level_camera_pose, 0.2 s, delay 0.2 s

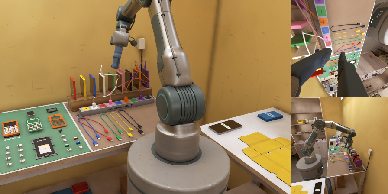R -134 387 1284, -17 91 -37, 13 -36 -93, 24. Base. Camera 622, 1 39 92, 100 -3 0
R466597571483591463513464407024 B500500500

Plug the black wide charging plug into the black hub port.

R473601559494588453489453413024
